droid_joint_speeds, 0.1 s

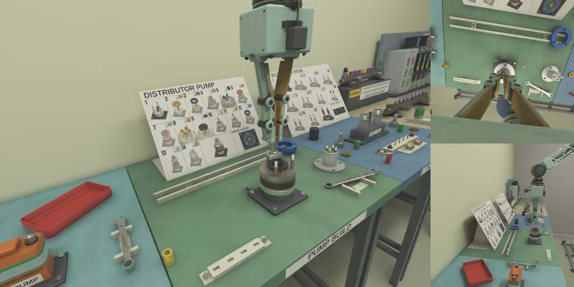R joints 34 26 98 1 55 16, 646 -412 179, 2 0 -100, -78 -63 -2, 9. Torso joints 9. Base. Camera 695 54 344, 17 -91 -37, -99 -15 -9

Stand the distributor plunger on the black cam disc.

[0.00, 0.00, 0.09, 0.00, -0.09, 0.00, 0.96, 0.000, 0.000, 0.000, 0.00]
